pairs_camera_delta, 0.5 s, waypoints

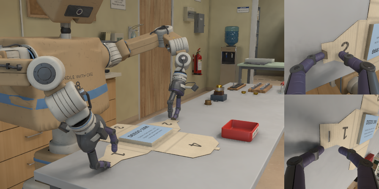R -85 161 809, 32 62 71, 35 -78 53, 30, tips 0 -24 146, 0 22 146. L 123 86 1241, -20 95 -22, -42 -29 -86, 30, tips 0 23 147, 0 -23 146. Base. Camera 338, 0 -98 -19

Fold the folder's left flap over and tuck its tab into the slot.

R: position x=+3 y=-33 z=+1 rotation rx=+0.3 ry=-0.1 rz=-0.1 grip=+1 thumb thumb_x=+0 thumb_y=+1 thumb_z=+0 index index_x=+0 index_y=+0 index_z=+0 | L: position x=-2 y=-14 z=-7 rotation rx=-0.2 ry=+0.0 rz=+0.1 grip=-11 thumb thumb_x=+0 thumb_y=+0 thumb_z=-1 index index_x=+0 index_y=+0 index_z=+2 | base forward=+0 left=+0 turn_left=+0.0
